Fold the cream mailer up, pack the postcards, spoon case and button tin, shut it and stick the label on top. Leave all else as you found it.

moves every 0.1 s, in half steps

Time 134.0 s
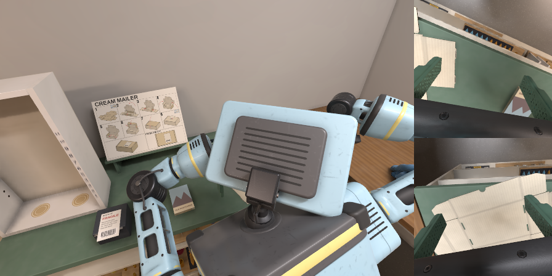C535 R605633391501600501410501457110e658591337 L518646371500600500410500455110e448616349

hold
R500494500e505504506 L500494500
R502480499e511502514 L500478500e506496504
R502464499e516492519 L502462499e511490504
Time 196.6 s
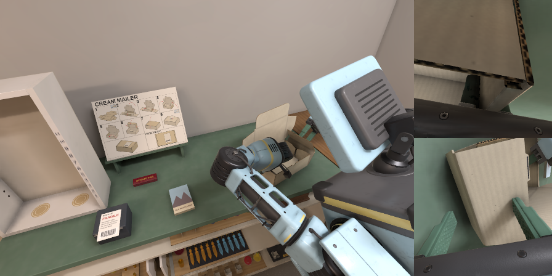C535 R613661456434566463443425468078e711626431 L554681425474588540415499448010e511606359

R438522466515500486488e464482516
R453536476523500482500
R468546487527500480493
R482542497529502479500
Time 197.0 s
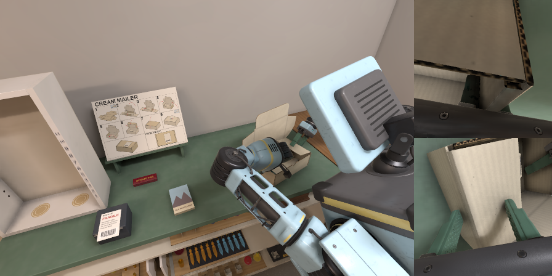C535 R603666451442576472435435460060e704623434 L554681425474588540415499448010e511606359

R493536503529502479491
R498530503531504480500
R498528503530504482492 L498504503
R501526506528506481500
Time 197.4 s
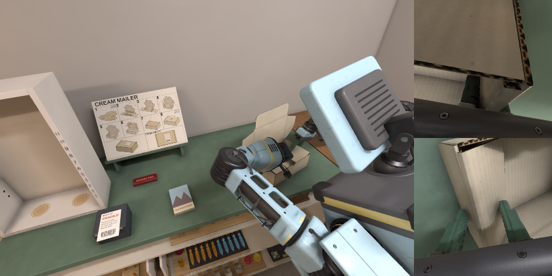C535 R603673451456590495425460448043e701618435 L554681425474588540415499447010e511606359

R502524504528506481490
R505522506528508481500e480476503
R504520505527508482490e475478504
R507516507529510484500e473478503
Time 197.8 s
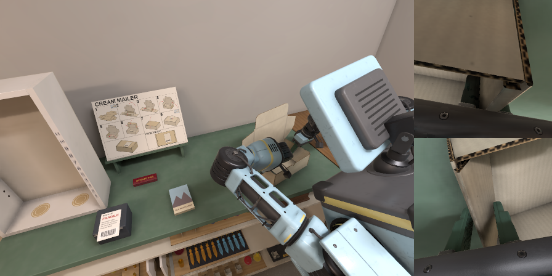C535 R604676453470594517417483446027e696613436 L554681425474588540415499447010e511606359

R508518506529510484490e468484504
R515524510527512482490e469494505
R517528514524512483500
R515526513514508488497
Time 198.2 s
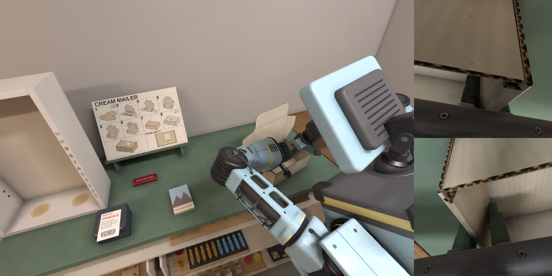C535 R605679454483591538413503452017e689610437 L554681425474588540415499447010e511606359

hold
hold
R507512505500502497500
hold
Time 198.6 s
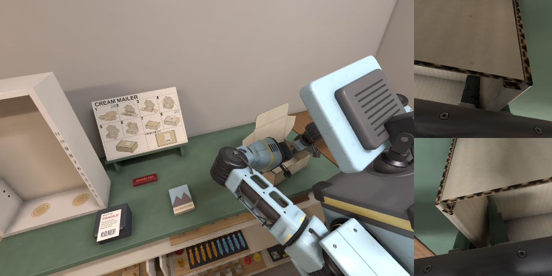C535 R606680454484590540412505452015e689611437 L555681425474588540415499447010e511606359

hold
R507508505
hold
hold
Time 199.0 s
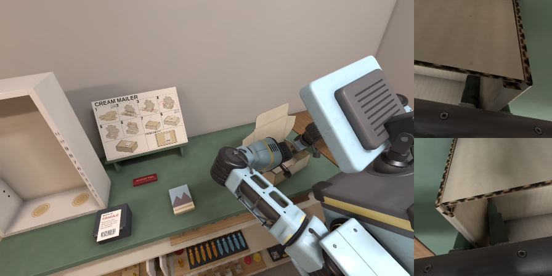C535 R606680454484590540412505452015e689611437 L555681425474588540415499447010e511606359

hold
R507506505501502498497
R501506508504500501500
R497506510508498503497
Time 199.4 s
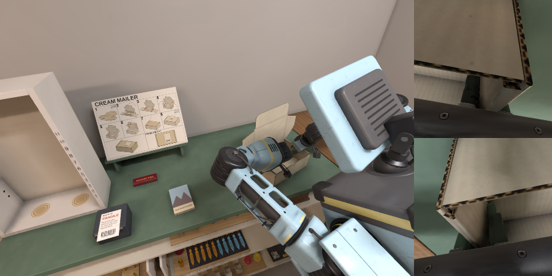C535 R606680455483590541413505452013e689611437 L555681425474588540415499447010e511606359

R496510512510500503497
R498516513510502503497
R499524512
R500534510504504498497
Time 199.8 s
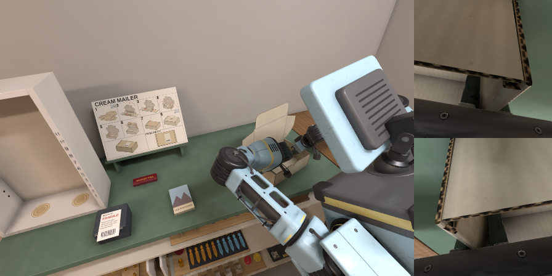C535 R605680456479587545413505451013e690612437 L554681425474588540415499447010e511606359

R500540510
R502544511
R502546511
R502544511
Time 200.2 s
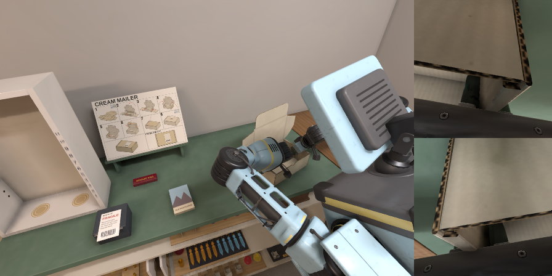C535 R605682456479587545413504451013e690613437 L554681425474588540415499447010e511606359

R502544511
R504546512505504496497
hold
R504542512
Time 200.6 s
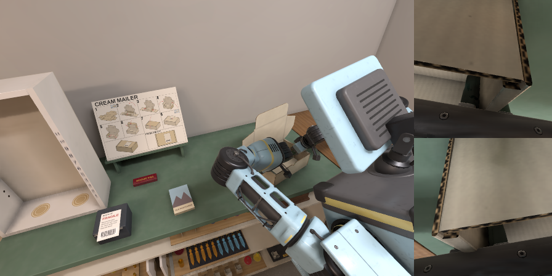C535 R605682456479587544413504451013e690613437 L554681425474588540415499447010e511606360

R502524511e489504505
R500508510e490494500
R500504510
hold
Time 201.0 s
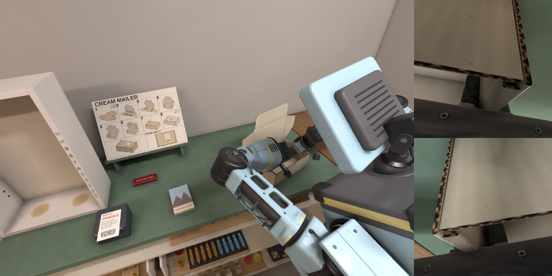C535 R605682456479587544413504451013e690612437 L554681425474588540415499447010e511607359

hold
R501504508
R503504507505504496518 L498504499498498506521
R504500501497502493500 L500502493493496507500e515490510
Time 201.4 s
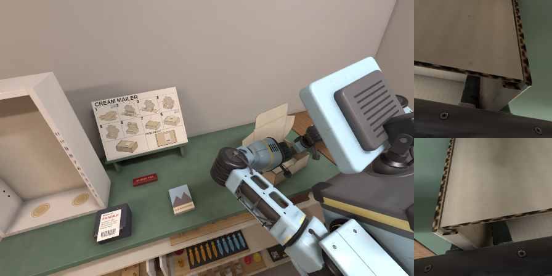C535 R605681456479587544413505451019e690612437 L554681425474588540415499447010e511606359

R505490493491502489500 L501492488486494510500
R503452495491502491500 L504456491
R504412498 L503416495496498502500e506454487
R503394500500498500500 L501396496e502442477
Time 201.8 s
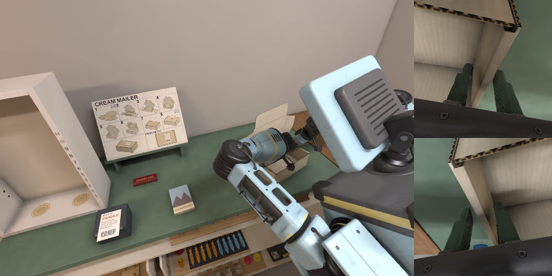C535 R606669455484590540413506451031e690606436 L555669423470589533417492445031e514600359

R503402500500496500506 L496402492497500500540e499448474
R504420505500492500500 L483420486496500499540
R507444507500484503500 L470444474495502497540
R511468508499476504500 L452468456493504495540
